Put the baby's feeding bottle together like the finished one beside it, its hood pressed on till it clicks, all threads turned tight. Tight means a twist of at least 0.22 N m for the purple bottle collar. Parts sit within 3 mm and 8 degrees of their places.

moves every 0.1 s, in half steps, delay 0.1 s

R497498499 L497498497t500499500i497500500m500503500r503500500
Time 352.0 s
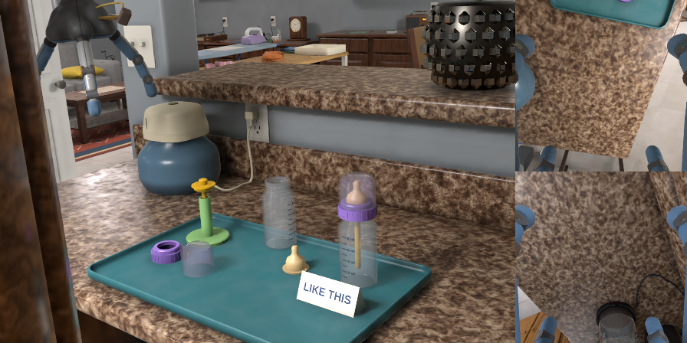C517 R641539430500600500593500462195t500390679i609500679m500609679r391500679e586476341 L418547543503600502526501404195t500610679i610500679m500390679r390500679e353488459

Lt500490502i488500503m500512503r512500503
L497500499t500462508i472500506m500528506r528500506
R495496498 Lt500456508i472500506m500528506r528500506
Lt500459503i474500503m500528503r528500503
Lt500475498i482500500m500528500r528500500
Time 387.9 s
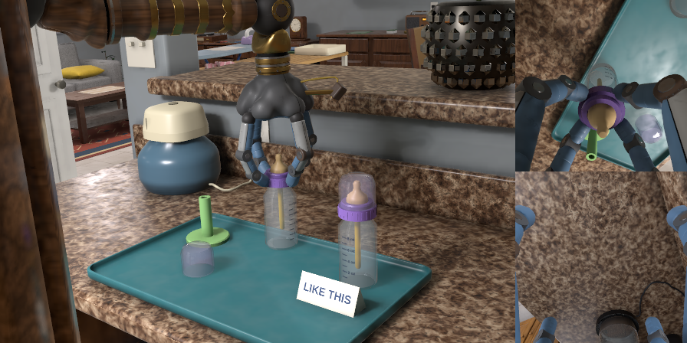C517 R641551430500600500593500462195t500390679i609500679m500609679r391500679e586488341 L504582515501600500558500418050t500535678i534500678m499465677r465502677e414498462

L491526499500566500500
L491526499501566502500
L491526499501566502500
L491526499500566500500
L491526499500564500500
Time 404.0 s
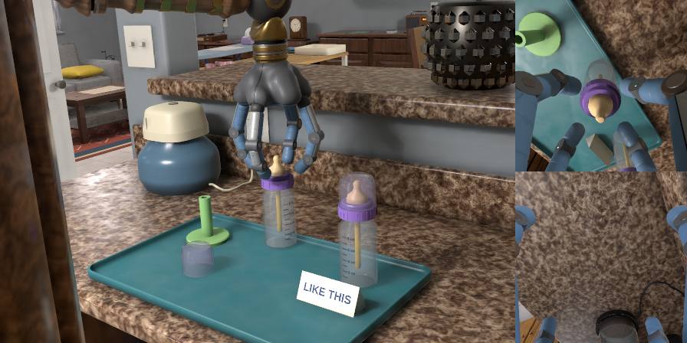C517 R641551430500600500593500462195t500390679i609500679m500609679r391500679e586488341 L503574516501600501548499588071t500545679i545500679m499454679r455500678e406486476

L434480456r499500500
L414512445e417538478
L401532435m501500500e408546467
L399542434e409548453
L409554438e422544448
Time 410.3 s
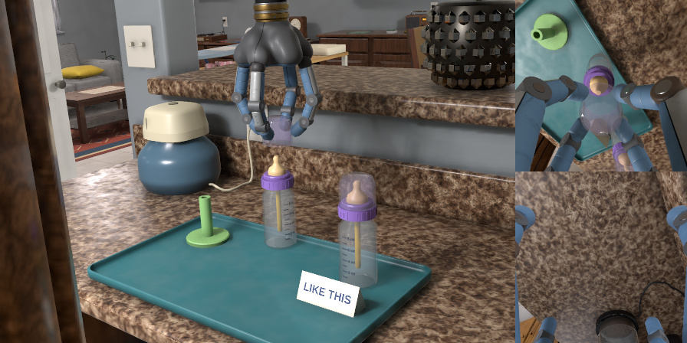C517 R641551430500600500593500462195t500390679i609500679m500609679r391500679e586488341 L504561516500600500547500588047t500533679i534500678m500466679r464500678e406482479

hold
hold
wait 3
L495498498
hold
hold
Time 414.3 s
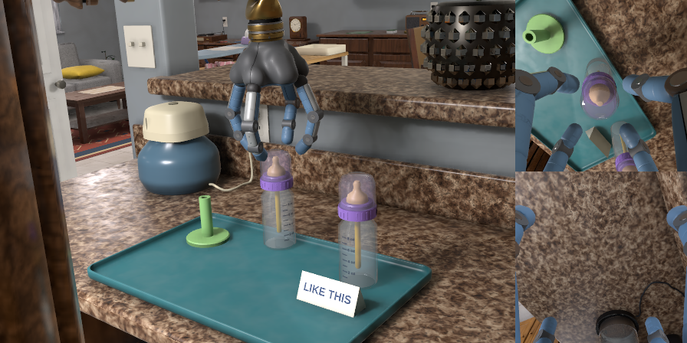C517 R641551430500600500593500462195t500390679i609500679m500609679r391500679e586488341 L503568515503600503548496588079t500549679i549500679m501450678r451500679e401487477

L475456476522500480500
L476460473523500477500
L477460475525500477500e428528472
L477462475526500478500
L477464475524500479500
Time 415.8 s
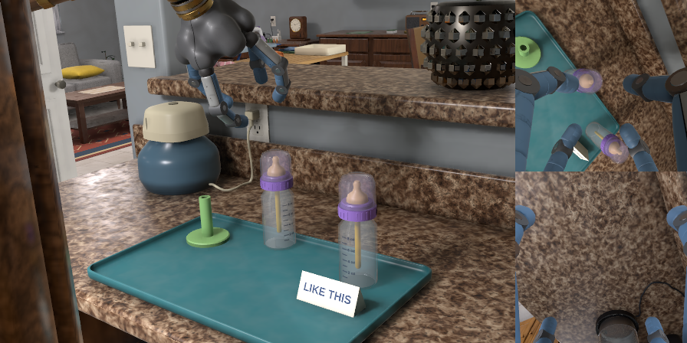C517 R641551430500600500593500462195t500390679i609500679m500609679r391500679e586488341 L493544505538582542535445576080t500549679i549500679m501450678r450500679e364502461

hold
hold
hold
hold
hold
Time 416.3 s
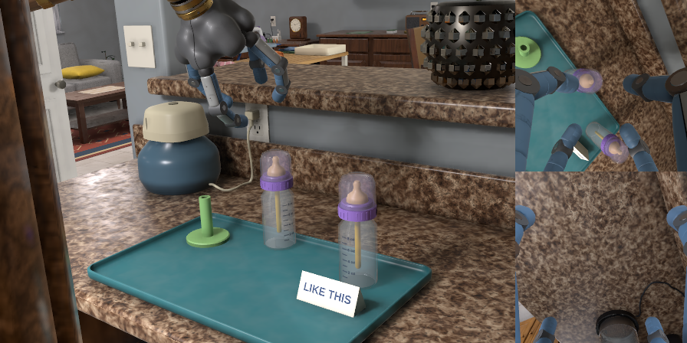C517 R641551430500600500593500462195t500390679i609500679m500609679r391500679e586488341 L493544505538582542535445576080t500549679i549500679m501450678r450500679e364502461

hold
hold
hold
hold
hold
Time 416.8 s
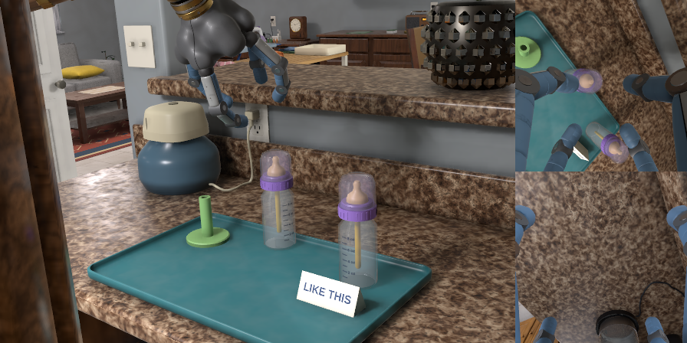C517 R641551430500600500593500462195t500390679i609500679m500609679r391500679e586488341 L493544505538582542535445576080t500549679i549500679m501450678r450500679e364502461

done
